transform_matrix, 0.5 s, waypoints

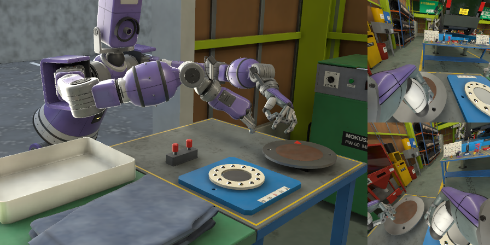R 704 -93 163, 6 69 -72, 98 -18 -10, 0, tips 21 44 81, 17 48 125, 6 44 74, -12 80 121. L 736 74 105, 0 -61 -79, -100 2 -2, 0, tips 22 -44 80, 18 -46 124, 6 -44 75, -12 -80 121. Base. Camera 1135 -1159 505, -49 82 -30, 85 52 1
right matrix: 0.197 0.979 0.058 0.704 0.700 -0.182 0.690 -0.093 0.686 -0.095 -0.721 0.163; gripper: 0.000; thumb: 0.021 0.044 0.081; index: 0.017 0.048 0.125; middle: 0.006 0.044 0.074; ring: -0.012 0.080 0.121
left matrix: -0.032 -0.999 0.005 0.736 -0.792 0.023 -0.610 0.074 0.609 -0.023 -0.792 0.105; gripper: 0.000; thumb: 0.022 -0.044 0.080; index: 0.018 -0.046 0.124; middle: 0.006 -0.044 0.075; ring: -0.012 -0.080 0.121
base: 0.000 0.000 0.000

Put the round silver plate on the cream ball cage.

right matrix: 0.240 0.964 0.113 0.777 0.508 -0.224 0.832 -0.022 0.827 -0.142 -0.544 0.097
left matrix: 0.254 -0.951 0.175 0.766 -0.510 -0.285 -0.812 0.180 0.822 0.117 -0.557 0.099; thumb: 0.023 -0.044 0.080; index: 0.016 -0.049 0.125; ring: -0.012 -0.081 0.121
